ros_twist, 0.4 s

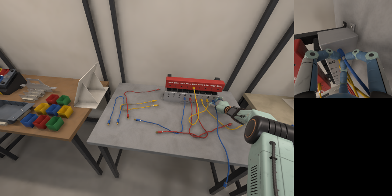R 809 -195 919, 88 26 -39, -47 48 -74, 11, tips 0 -15 130, 10 9 133, -9 8 131. Base. Camera 51 223 1565, 75 11 -66, 14 -99 0

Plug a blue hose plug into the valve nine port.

twist: {linear: {x: -0.027, y: 0.003, z: 0.000}, angular: {x: 0.00, y: 0.00, z: 0.00}}
gripper: {position: 0.000}
thumb: {thumb_x: 0.000, thumb_y: 0.008, thumb_z: -0.006}
index: {index_x: -0.008, index_y: -0.004, index_z: -0.009}
middle: {middle_x: 0.007, middle_y: -0.004, middle_z: -0.009}
cmd_vel: {linear: {x: 0.001, y: 0.000}, angular: {z: 0.000}}
